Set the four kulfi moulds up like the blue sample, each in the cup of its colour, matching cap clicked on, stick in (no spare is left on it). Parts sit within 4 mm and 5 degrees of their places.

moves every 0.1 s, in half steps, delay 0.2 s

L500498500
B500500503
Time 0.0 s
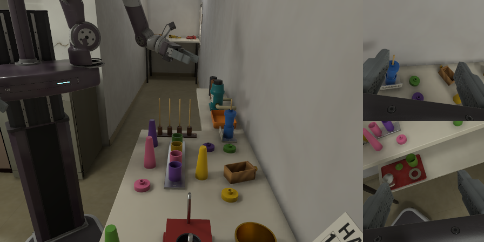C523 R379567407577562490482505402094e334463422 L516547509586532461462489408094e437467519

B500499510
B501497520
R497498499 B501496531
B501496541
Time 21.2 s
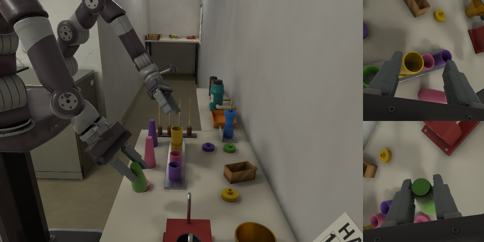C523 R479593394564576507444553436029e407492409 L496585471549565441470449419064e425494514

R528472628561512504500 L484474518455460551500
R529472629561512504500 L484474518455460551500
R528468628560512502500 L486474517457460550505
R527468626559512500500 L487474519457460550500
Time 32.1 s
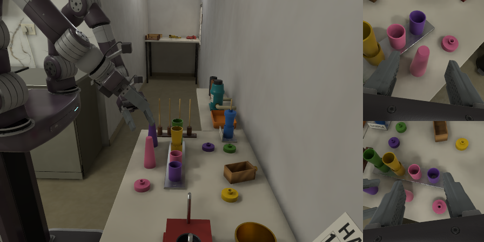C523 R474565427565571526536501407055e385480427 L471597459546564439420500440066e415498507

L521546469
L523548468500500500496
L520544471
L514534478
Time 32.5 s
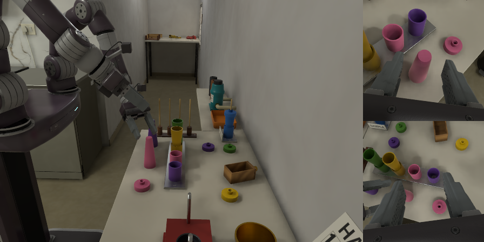C523 R474565427565571526536501407055e384480427 L475606453545565439420500440052e422506502

L508518488
hold
L498498501
L496498502500500500473
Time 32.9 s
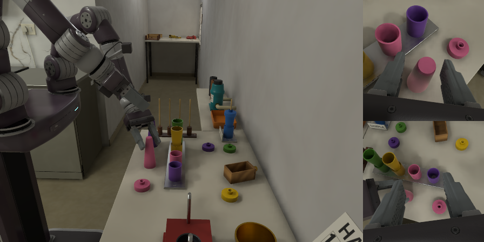C523 R474565427565571526536501407055e384480427 L478611450545565439420500440052e425511499

hold
hold
hold
hold
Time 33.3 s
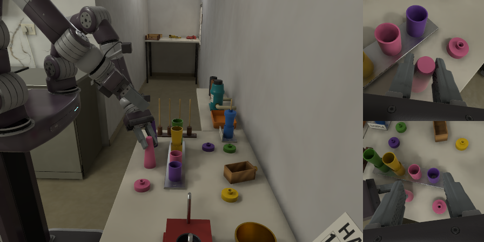C523 R474565427565571526536501407055e385480427 L477611450545565439420500440029e425511499

L498498501500500500495
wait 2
R501500513511508504500 L499478503
R503504527522518510504 L501456506497496503500
R504506540538528516500 L506442524488484516500
R507508550548534520500 L513438540477472532500
R509508555556538523500 L519448553469464544500
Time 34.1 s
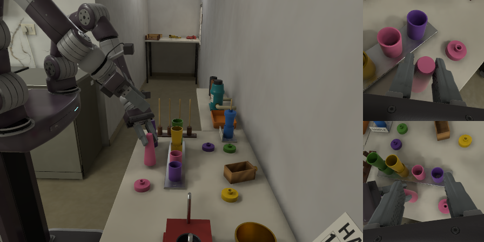C523 R475566431564572528527513405059e387480427 L478605451545565439422497438029e423505502

R509510555559542524505 L522462558463460549500
R508510553559542524500 L523470556461458550500
R508508553559542524500 L520472555462456552500
R508506553562542525500 L520472555462456552500
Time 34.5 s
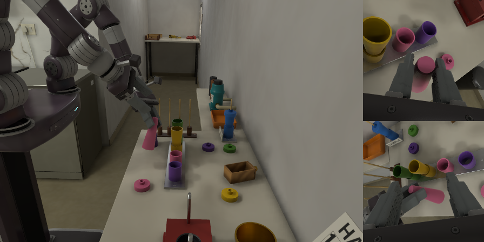C523 R477569444560569540488558419064e393481427 L483594463542563434453453425029e424499511

R508506553562542525505 L519472553462456552500
R510506552559542524500 L521472552462456552500
R509506551559542524500 L521474552462456552500
R509506551556540523500 L522472554462456552500
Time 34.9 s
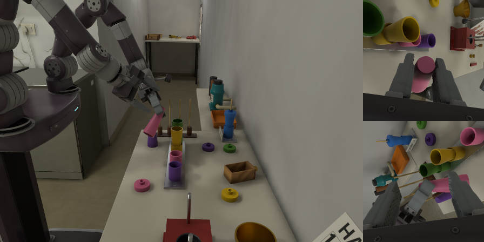C523 R480571454561562548457578455069e398483428 L487589474541559430495425434029e426497519

R509506549551536521503 L521472556462456552500
R505506537540526515500 L523470556465460549500
R504502524526516510500 L520472550467464543500
R500500511513508505500 L515478539475472533500
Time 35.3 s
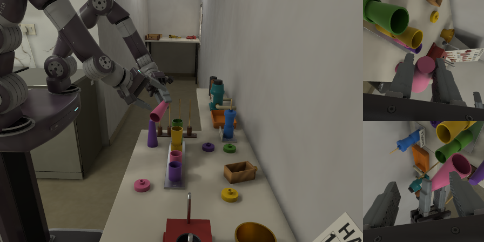C523 R482573465566553553435576505072e404485431 L492582487542554427548418468029e426496527

L511486526484480523500
R497498499 L506492513
hold
L497498499500500500500
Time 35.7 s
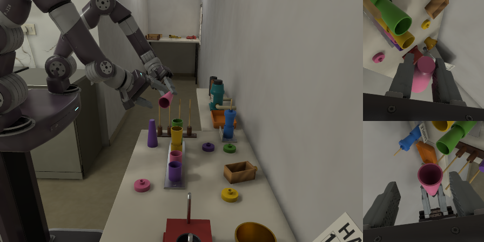C523 R482573466567551553434574512072e404486432 L495579494544551426566426488029e426496531

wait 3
R497498499
L497498499
hold
hold
R509508516500500500496 L497498499
R520518530500500500491
R527524541
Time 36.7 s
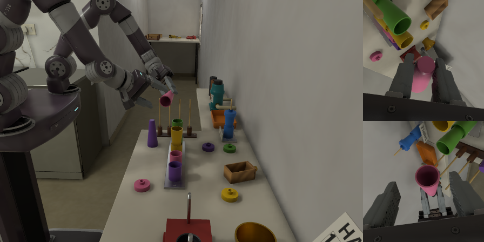C523 R483573467567551553434574512072e406486432 L495579493544551426566426488029e426496531

R528526544500500500488
R526524539
R520518530
R510508517
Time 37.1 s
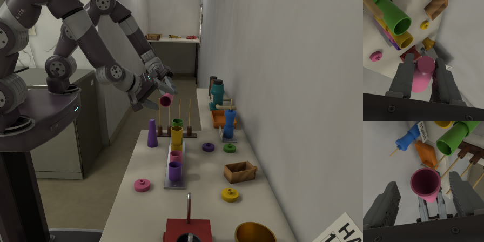C523 R490579476567552553434574511060e414491437 L495579493544551426566426488029e426496530

R501500506
hold
R497498499502502499479
hold
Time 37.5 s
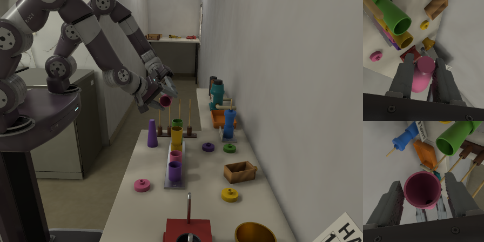C523 R491581479567552553434574511060e415492439 L495579493544551426566426488029e426496530

R498498501499500498500
hold
hold
hold
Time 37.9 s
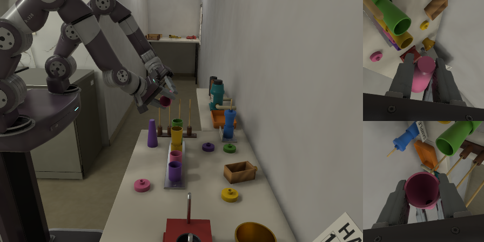C523 R491581478568551553434574512043e415492439 L495579494544551426566425488029e426496531

L498498496500500500526
hold
hold
hold
L494494511
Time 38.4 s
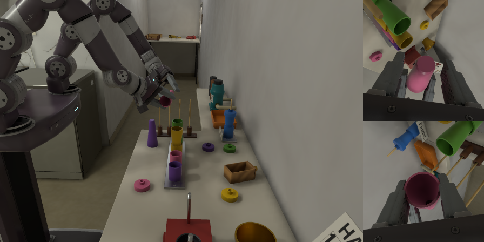C523 R491581479568551553434575512043e415493439 L495579493544551426566426488055e426496530

L489488529
R497496499495494498500 L475484542500500500504
R498492496485486491500 L450484546
R499488492473476484500 L436490533500500500504
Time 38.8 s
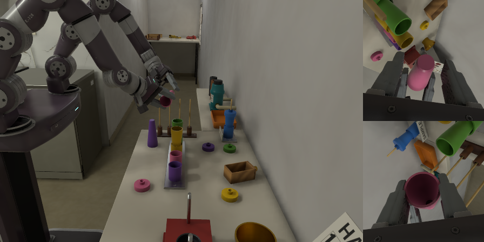C523 R491581479567551553434575511043e415492439 L493578497544551426566426488056e424494533

R500484489459466477500 L433500508
R501482487449458470500 L432516491500500500503
R501484487447454469500 L429534483
R501486487447452469500 L438542484503504497500
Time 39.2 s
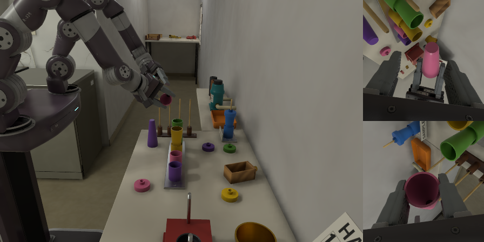C523 R491578477564555554447582479043e413491437 L480577503545551427565425488066e417491535

R502484486446452467500 L455544487509510490500
R502484486446454467500 L470542491519522478500
R502484484445454470500 L482534493532534464500
R503484481444452468500 L490524493540540452500
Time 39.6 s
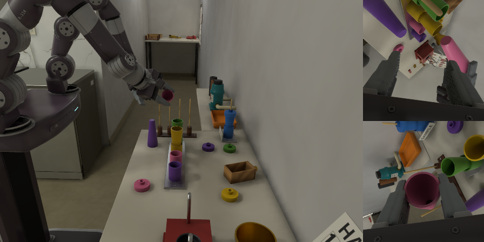C523 R492575474558563552488570429043e411489435 L469587499544552427557421478066e419493535

R504484479446452467500 L493518494542544446500
R506482475446454467500 L496514495542546446500
R509482470446454467500 L498510496543546448500
R512484462452458471500 L500510496543544448500
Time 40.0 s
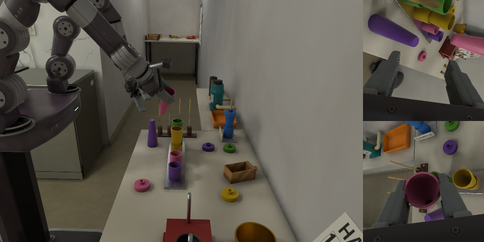C523 R493572470556568547527539412043e408487435 L468592498542558430520419445066e419494533

R516486451463466477500 L501508497544544446500
R519496444479476483500 L501506497542544446500
R520512436493486490500 L503506497542546446500
R519530444502494495500 L503508497543544448500
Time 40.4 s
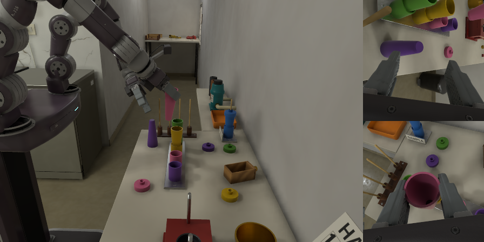C523 R497570460558570542558501419043e409487432 L468594498543564436463448423066e416494530

R512548464505496496500 L504506498539542450500
R507562482504496494500e544532485 L502504499532536459500
R501570493502496495500e547534488 L502502499524524470500
R498564496503496497500 L500500500514514483500e500500496
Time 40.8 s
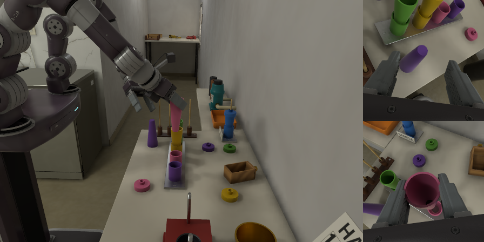C523 R501580451558566547562501422043e417493427 L469596497547566441429490431066e413495528

R497550499503496497500 L498500501506506493500
R497532499
hold
L497498499500500500500
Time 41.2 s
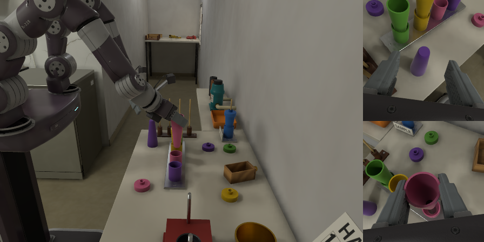C523 R501591451559564549564500423043e424499425 L470597497549566443424500435066e413495528

hold
R498500501
hold
hold
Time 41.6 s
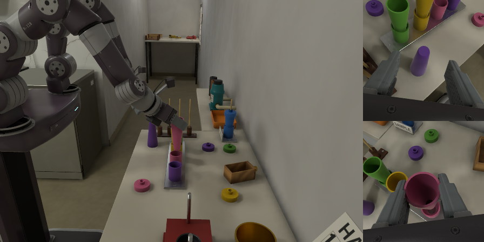C523 R501591451559564549564500423043e424499425 L469597497549566443424500435066e413495528

R495512498 L503510492500500500497
R493530499 L509522485500500500493
R495546498 L515532480
R497552499 L518538477500500500496
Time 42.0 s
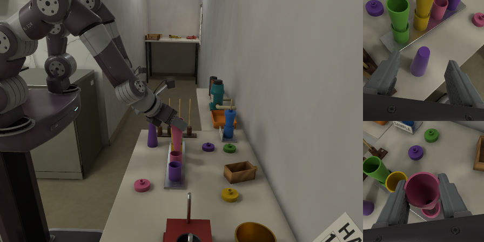C523 R500595451559564549564500423043e426501425 L471599495548566443424500435059e416497527

R497548499 L519540474
R496538502 L515538476499500498497
R496528500 L512530482
R497520499 L510522487
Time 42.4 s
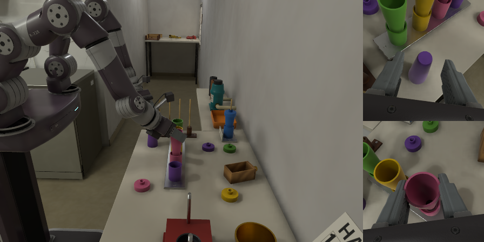C523 R501604450559564549564500423043e431508425 L475607491548566442423500436052e423505524

L503512492
R498502501
hold
L500498500500500500473
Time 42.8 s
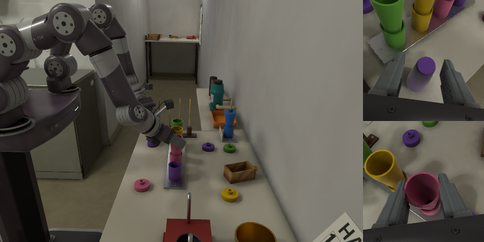C523 R500608450559564549564500423043e432510424 L477611488549566442423500436052e426508522

hold
hold
hold
L498498501
